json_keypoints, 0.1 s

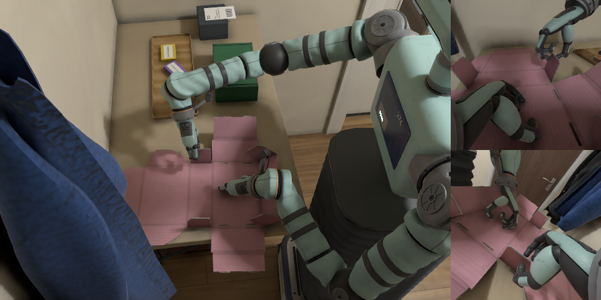R 537 -109 909, -20 0 -98, 0 100 0, 8, tips 14 23 91, 15 51 92, 6 37 63. L 429 -38 868, 2 -66 -75, -94 -26 21, 21, tips 13 -16 91, 13 -63 92, 6 -36 62. Base. Camera 457 596 1881, 0 -59 -80, -100 1 -1
{"right": {"points": [561.7, -109.2, 1026.8, 537.2, -123.2, 909.3, 537.3, -95.5, 909.3], "thumb": [14.4, 23.4, 91.0], "index": [15.2, 50.9, 91.9], "middle": [5.5, 36.5, 62.6]}, "left": {"points": [426.9, 41.5, 957.5, 409.6, -43.3, 871.9, 448.6, -32.5, 863.3], "thumb": [13.5, -15.6, 90.7], "index": [13.5, -62.9, 91.6], "middle": [5.5, -36.2, 62.3]}, "base": [0.0, 0.0, 0.000]}

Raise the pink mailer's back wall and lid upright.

{"right": {"points": [562.7, -109.2, 1026.1, 538.1, -120.6, 908.6, 538.1, -98.0, 908.6], "thumb": [14.4, 26.5, 90.9], "index": [15.2, 45.9, 91.9], "middle": [5.5, 36.6, 62.3]}, "left": {"points": [427.8, 42.2, 948.2, 406.4, -43.3, 863.5, 449.3, -31.3, 853.0], "thumb": [13.5, -15.5, 90.8], "index": [8.5, -70.2, 94.9], "middle": [5.5, -36.2, 62.4]}}
